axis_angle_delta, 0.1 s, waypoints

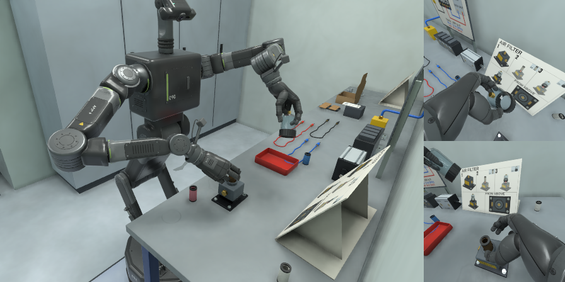R 417 -91 1000, 0 72 -69, 100 0 0, 48, tips 15 15 124, 24 78 125, 6 78 125, -10 40 66, -22 39 60. L 521 85 1178, 33 -49 -80, -58 -78 24, 40, tips 14 -20 124, 24 -76 126, 6 -73 125, -10 -43 56, -22 -42 51. Base. Camera 844 -752 1516, -55 70 -46, 77 64 6

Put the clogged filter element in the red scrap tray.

right position: 0.0 2.2 -2.0; rotation: 0.27 -0.03 -0.96 0.2; gripper: 4.8; thumb: 0.0 0.0 0.0; index: 0.0 -0.1 0.0; middle: 0.0 0.0 0.0; ring: 0.0 -0.1 0.0; little: 0.1 0.0 0.0
left position: 1.4 2.1 1.2; rotation: -0.60 -0.57 -0.55 6.2; gripper: 2.6; thumb: 0.4 -3.3 -1.1; index: -0.2 2.0 -0.4; middle: 0.0 1.2 -0.4; ring: 0.0 0.1 0.0; little: 0.0 0.0 0.0
base: 0.0 0.0 0.0
